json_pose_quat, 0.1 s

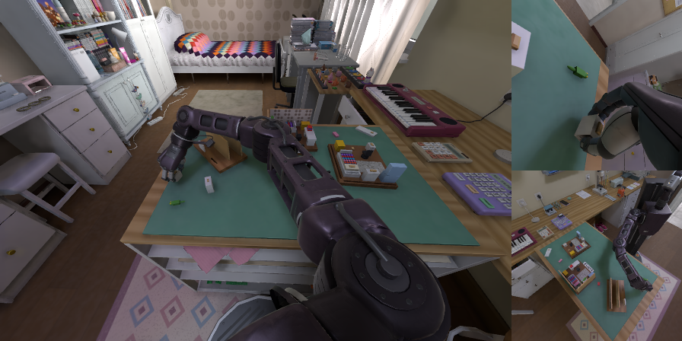R 584 -86 44, 29 16 -94, -47 88 0, 25, tips 12 19 104, 20 57 105, 6 58 105, -8 33 50, -18 33 45. Base. Head -38 46. Camera 104 -62 469, 55 -42 -72, -62 -79 -1
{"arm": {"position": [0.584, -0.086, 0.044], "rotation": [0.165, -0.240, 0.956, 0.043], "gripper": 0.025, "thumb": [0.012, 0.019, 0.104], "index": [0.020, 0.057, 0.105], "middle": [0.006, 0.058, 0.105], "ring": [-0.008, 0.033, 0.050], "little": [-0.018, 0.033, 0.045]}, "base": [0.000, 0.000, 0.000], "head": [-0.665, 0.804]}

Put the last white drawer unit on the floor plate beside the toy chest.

{"arm": {"position": [0.577, -0.103, 0.060], "rotation": [0.167, -0.199, 0.965, 0.036], "gripper": 0.010, "thumb": [0.014, 0.032, 0.101], "index": [0.019, 0.048, 0.103], "middle": [0.005, 0.053, 0.103], "ring": [-0.008, 0.034, 0.048], "little": [-0.017, 0.033, 0.045]}}
